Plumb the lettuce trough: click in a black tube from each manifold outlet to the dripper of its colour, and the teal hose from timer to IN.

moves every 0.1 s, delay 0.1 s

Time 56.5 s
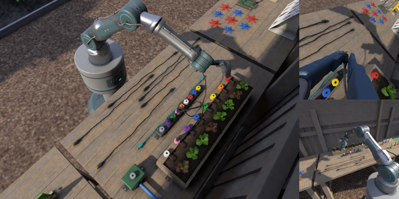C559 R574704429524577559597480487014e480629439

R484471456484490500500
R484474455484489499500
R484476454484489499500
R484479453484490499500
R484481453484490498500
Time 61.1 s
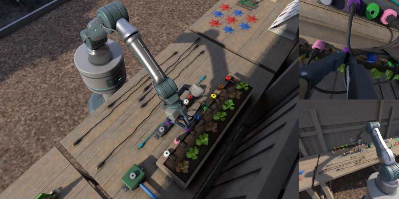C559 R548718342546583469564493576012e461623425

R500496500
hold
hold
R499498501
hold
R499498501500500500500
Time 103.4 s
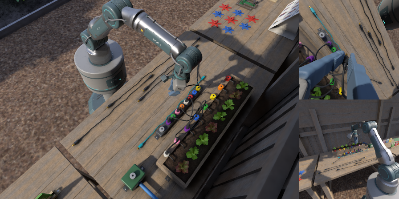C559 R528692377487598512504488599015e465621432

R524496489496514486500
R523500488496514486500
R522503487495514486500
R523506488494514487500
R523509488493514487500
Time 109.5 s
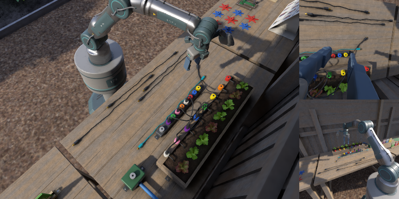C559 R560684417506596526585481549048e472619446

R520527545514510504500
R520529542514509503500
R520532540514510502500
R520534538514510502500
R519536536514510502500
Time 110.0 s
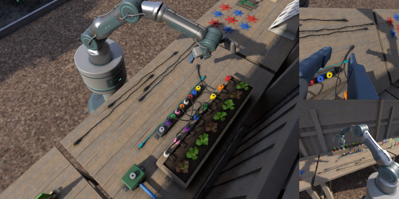C559 R572700441506588548594479528048e482626448

R519540533515511502500
R517541530515512501500
R515543524514511500500
R512544519512510500500
R508541512508507500500
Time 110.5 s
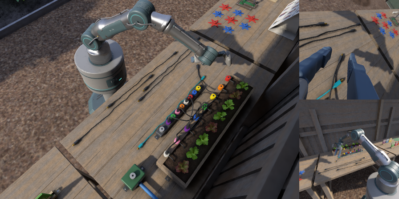C559 R581721458514573567598479503048e490637447

R503533507504503499500
R500517503
R499505500
hold
hold
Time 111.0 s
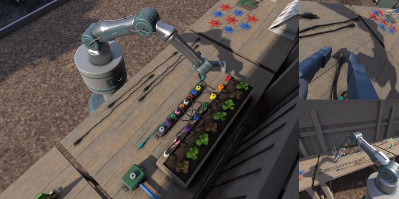C559 R584735461518568571598478496048e495644446

R493501500500500500475
R488503499
R490506499
R496509499499500500476
R499510500
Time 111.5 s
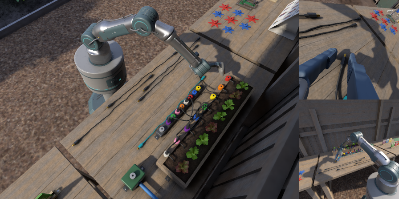C559 R581737461518568571597478496023e494643445

R499507500500500500500
R498505500
R498505500
R499503500
hold
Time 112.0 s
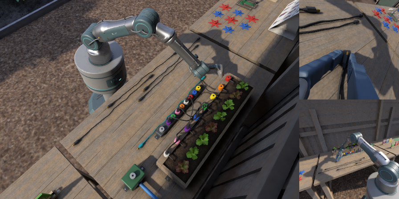C559 R581741461518568571598479496020e495645445

R499503500500500500490
hold
hold
hold
hold
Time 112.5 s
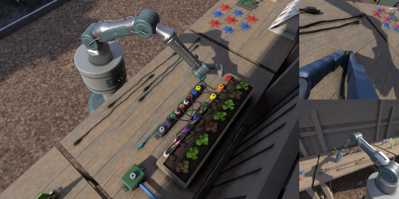C559 R581742461518568571598479496013e495645445

hold
R500502500499500499496
hold
hold
R499489493497499500500
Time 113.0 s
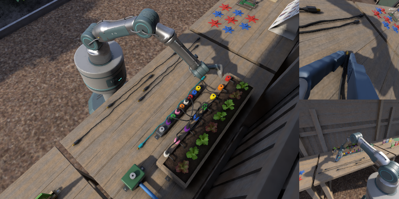C559 R581742461518568571598478496013e495645445

R497478486493497500500
R495472483488495499500
R494475483484493498500
R494478482483493498500
R494480480483493499500
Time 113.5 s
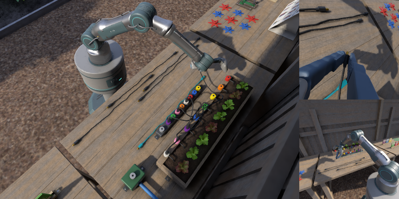C559 R579732453514580558597477508013e491638447

R493481478482493498500
R493482477482493498500
R492482476482493498500
R493484475482494497500
R492485474482494496500
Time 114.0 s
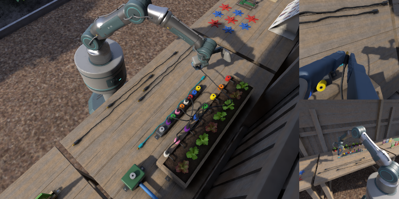C559 R577722441512594532594479528013e485629451

R491486474483494496500
R491488474483494496500
R492490473482494496500
R492491473482495496500
R492492474482495495500
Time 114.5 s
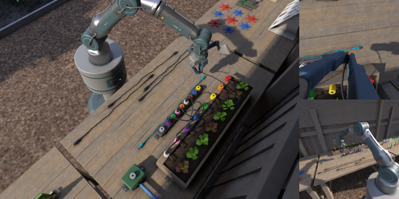C559 R573717426518598502588483545013e478620455

R492494475482495494500
R492496476483495494500
R493498477483495494500
R494500478483496493500
R494503480483496492500
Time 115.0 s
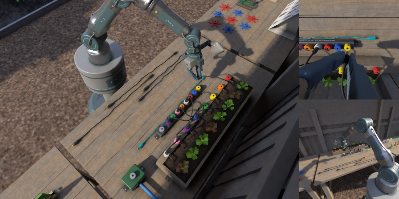C559 R570715413529592474581490557013e470613458

R494504482483496492500
R495506486485497493500
R496507489487497493500
R497510491489497494500
R497516493492498495500
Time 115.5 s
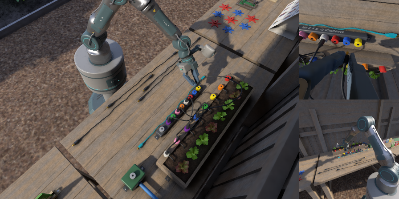C559 R568719405544577454576496565013e467611460

R498518495495499497500
R499511497497500498500
hold
hold
hold
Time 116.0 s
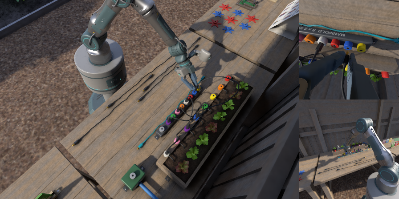C559 R568725403547572450575497566013e471613459

hold
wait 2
R498501499
R497503499
R497504500
R498504500
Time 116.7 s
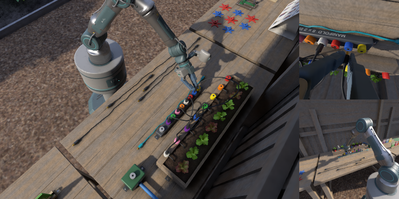C559 R567726403547572450575497566013e471614459

R499505500
R499505500
R498503500
R498503500
R498507500
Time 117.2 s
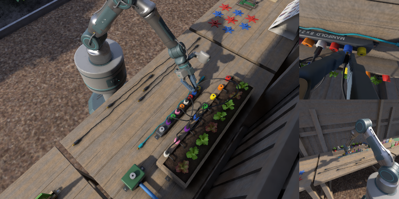C559 R567729403548572450575497566013e472615458

R497510501501500501500
R497510501
R497506500
R498502500501500501500
R498499499
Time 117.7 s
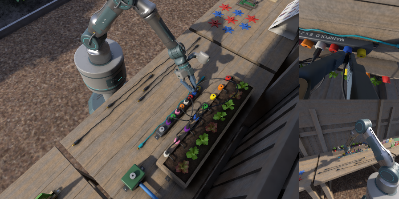C559 R567730403548572449575497566013e473616458

R498498499500500500500
hold
hold
hold
R498498499500500500510
R498498499500500500507
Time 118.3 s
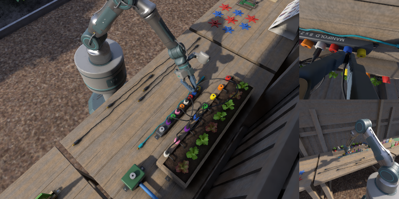C559 R567730403548572450575497566013e473615458

hold
hold
R499498499
R502495496
R504492493
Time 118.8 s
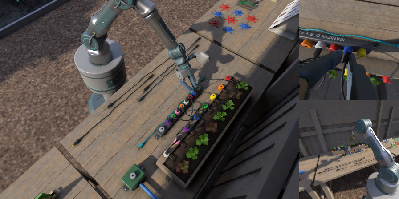C559 R567730403547572450575497566020e473615458

R505491492
R505491492
R502494495
R500497498
hold
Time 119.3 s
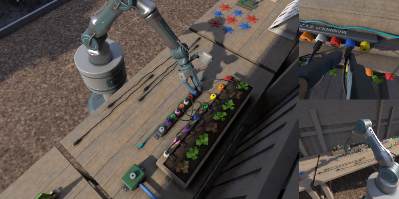C559 R570727400547572450575497566020e473616457

R499499500500500499480
hold
R498499500
hold
hold
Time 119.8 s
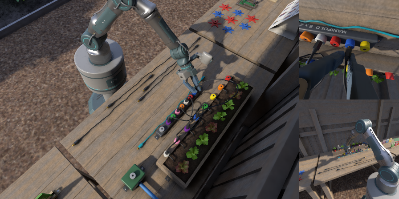C559 R570727399548572450575496566014e473616457

hold
hold
R498502500
R498506500500500501500
R497513500500500502500
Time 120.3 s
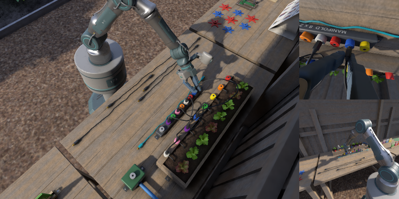C559 R570727400548572450575496566013e473616457

R497519500501500503500
R497522501502500503500
R496523501502500503500
R496521501
R496519501
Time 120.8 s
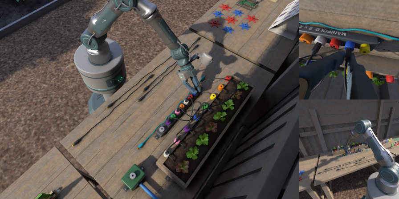C559 R570729400546573450575498566013e475617456

R497512500501500501500
R498505500501500499500
R499500499500500499500
R499496499499499498500
hold
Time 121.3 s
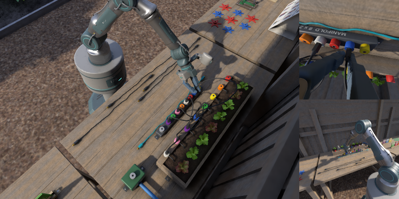C559 R570729400546573450575498566013e474617456

hold
hold
R499496499500500499510
R499496499500500499507
hold
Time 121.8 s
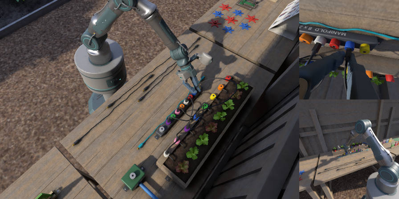C559 R570729400548572450575497566013e473616456

hold
hold
hold
R495491505500501501500
R488480516502501502500
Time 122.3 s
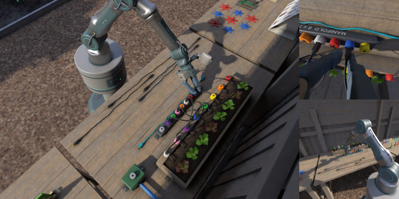C559 R570728400548572450575496566020e473616456

R485475524504503503500
R488479524507505504500
R492485523510506506500
R494486525513507507500
R495485530515509507500
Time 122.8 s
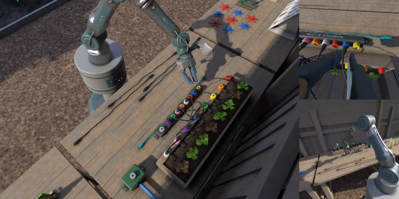C559 R564718411538581455580495559020e466610462

R497486533516510507500
R498488535516509507500
R500490536516509506500
R502491537517510505528
R503493538517510505500
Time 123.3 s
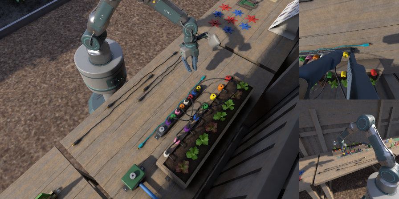C559 R564712429521595475590491542020e466609465

R504494538517510504500
R506496538517510503500
R507497538517510503500
R508499537517510502500
R508500537517511501500
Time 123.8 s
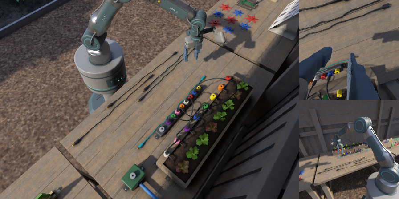C559 R567710450512599502597488521048e471612467

R509501537517511501500
R510502537518511500500
R510505536518511499500
R510505535517510498500
R511506534516510498500
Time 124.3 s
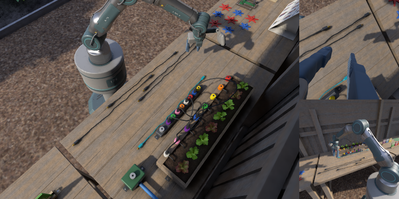C559 R573712470514594530599486497048e476616467

R511507533517511498500
R510507531517511497500
R510508529516511496500
R510509528516511495500
R510511527516511495500
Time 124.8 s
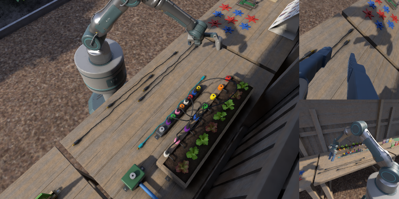C559 R579716487527581553595486473048e478618467

R509511524516511495500
R508511522516511494500
R507512520515511493500
R506514518515511493500
R506514516515512493500
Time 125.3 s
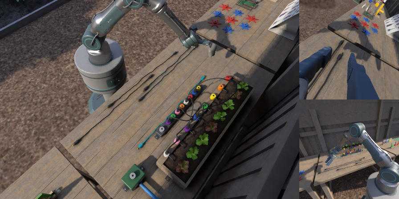C559 R584723500546560566586487451048e482621468

R506515514514512493500
R505518511511509493500
R503522508507506495500
R502517504504503497500
hold
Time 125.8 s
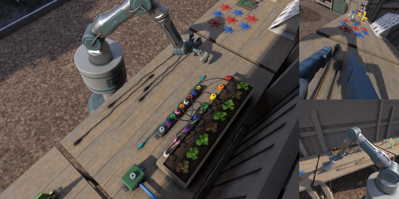C559 R587733506562541567576490435048e490629469

R499499500
hold
hold
hold
R494502504500500500475
R491505506
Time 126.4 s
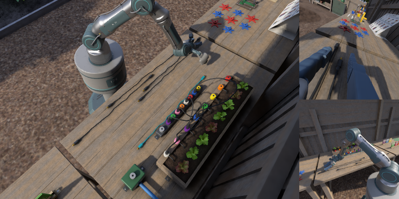C559 R587734506563540567576490435048e491631469

R493507505
R497509501500500500490
R498509500
R499507500
R499505500
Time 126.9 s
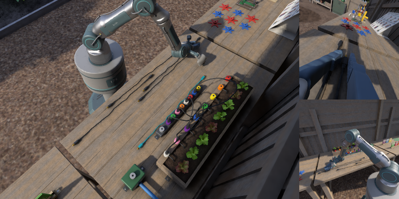C559 R585739508562541567576490435019e493632470

R499504500
R498503500
hold
R498502500499500500491
hold
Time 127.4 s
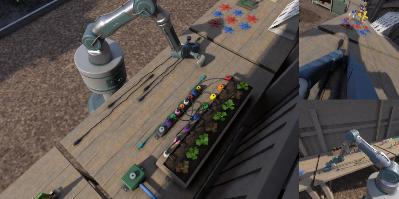C559 R585740508562540567576491435019e494634470

hold
R499501500500500500500
hold
R499501500500500500494
R499501500499500500504
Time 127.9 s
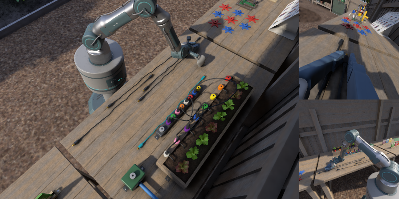C559 R585741508562540567576491435015e494634470

hold
hold
hold
hold
R496488493498498502500
R493476486495494503500
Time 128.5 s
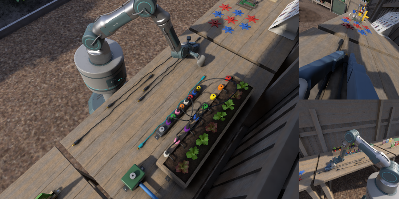C559 R585741508562541567576491436015e494634470

R492470483491490504500
R494475483489488506500
R496477482487487506500
R496478480487486506500
R496477477486486505500
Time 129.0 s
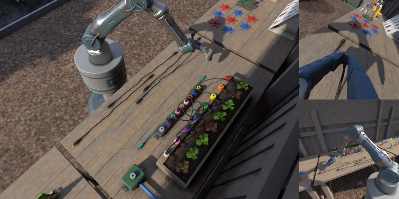C559 R583728498544558569588488454015e486625466

R496478475486487504500
R497477474486487504500
R497478472486487504500
R497479470486486503500
R498479468486487502500
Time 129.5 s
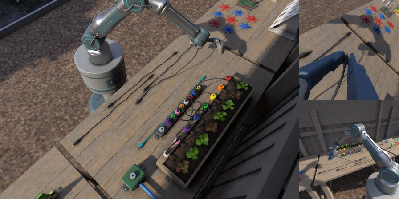C559 R582716484522577559597487481015e484623464

R499480467485487502500
R499481466485487501500
R500482465486487500500
R501482464486487500500
R502484464485487499500
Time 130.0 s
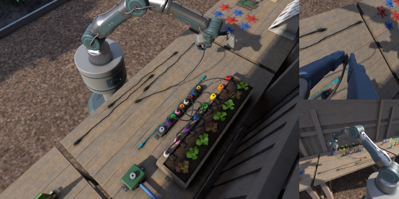C559 R582706465508591541599487509015e486626461

R502486464485487499500
R502487464485487498500
R504489463485487497500
R505491463485487496500
R505492464486487496500
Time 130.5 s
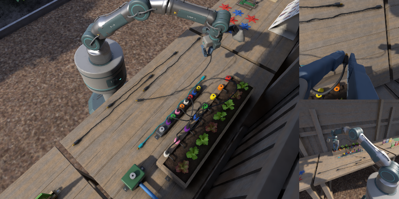C559 R585700445505599516593489536015e489630459

R506495464486488495500
R508497464486488494500
R509500465486488494500
R510503467486488493500
R511507468486488492500
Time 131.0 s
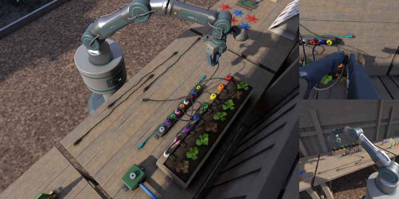C559 R590699426513599494581493559015e490632457

R512509469487488491500
R515514469488488491500
R517519470489489491500
R517523474493494494500
R515522481497498497500
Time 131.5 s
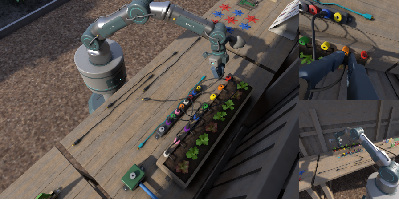C559 R599707409530593478565497576015e489631454

R509514490
hold
hold
hold
hold
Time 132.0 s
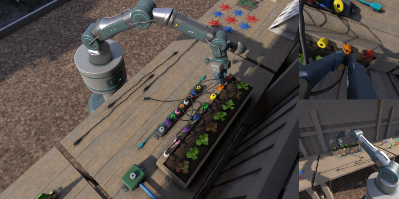C559 R602712406532592477565497576015e492637451

hold
hold
R498500500
R497502500499500500500
R497503500
R498503500
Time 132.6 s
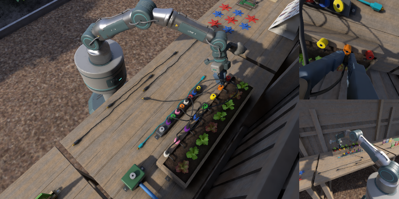C559 R602713406532592476565497576015e492637452

R498504500
R498505500500500500490
R498505500
R499505500
R498507500501500499500
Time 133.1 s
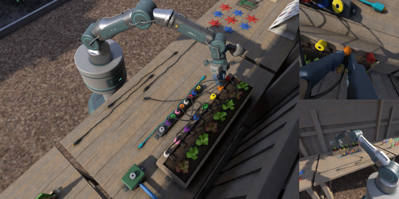C559 R602716406532592476565497576014e492637452

R498511500502500499500
R498516500503500500500
R498520501504500502500
R497524501504500503500
R497527501503500504500
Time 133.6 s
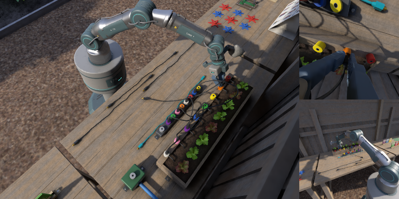C559 R602718406534591478565494576013e492638451

R497524501
R497522501
R497514501503500502500
R498506501502500501500
R498500501
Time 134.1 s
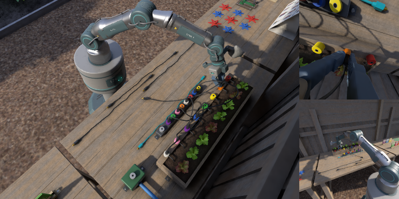C559 R602719406534591478564494576013e492638451

R499496500501500500500
R499495500
hold
hold
R498497500500500500500
hold
